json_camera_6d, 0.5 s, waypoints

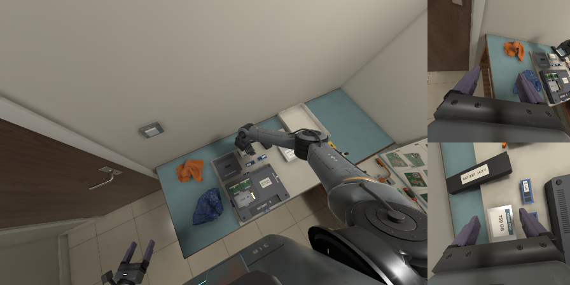R 244 34 975, 42 16 89, 43 84 -34, 86. L -311 447 633, 4 -51 86, 96 -21 -17, 80. Base. Head -25 68. Camera 1013, 0 -38 -93
{"right": {"position": [0.244, 0.034, 0.975], "rotation": [0.802, -0.525, -0.285, 0.425, 0.837, -0.344], "gripper": 0.086}, "left": {"position": [-0.311, 0.447, 0.633], "rotation": [-0.268, -0.835, -0.481, 0.962, -0.209, -0.174], "gripper": 0.080}, "base": [0.000, 0.000, 0.000], "head": [-0.436, 1.186]}

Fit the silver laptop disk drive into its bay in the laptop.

{"right": {"position": [0.245, 0.051, 1.017], "rotation": [0.802, -0.522, -0.289, 0.426, 0.840, -0.337], "gripper": 0.086}, "left": {"position": [-0.311, 0.448, 0.633], "rotation": [-0.268, -0.835, -0.481, 0.962, -0.209, -0.174], "gripper": 0.080}, "base": [0.000, 0.000, 0.000], "head": [-0.435, 1.187]}
